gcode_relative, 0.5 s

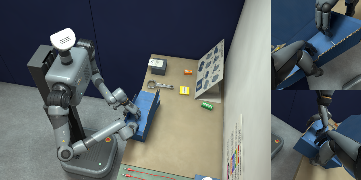R 435 -109 849, 1 6 -100, 10 99 7, 58, tips 16 10 123, 27 85 125, 6 85 125, -16 83 121. L 400 30 824, -13 0 -99, -99 9 13, 65, tips 17 -6 123, 27 -89 125, 6 -86 124, -16 -82 121. Base. Camera 708 -998 2406, -16 62 -77, 97 23 -2

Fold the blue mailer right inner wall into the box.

T1 G91 G1 X-0.1 Y-3.2 Z-4.1 A-0.7 B-0.1 C-0.1 S56.2
T1 M100 (thumb) -0.1 1.5 0.0
T1 M100 (index) -0.2 -0.9 -0.1
T1 M100 (ring) -0.2 -1.6 0.0
T2 G91 G1 X0.0 Y0.0 Z0.0 A0.0 B0.0 C0.0 S64.1
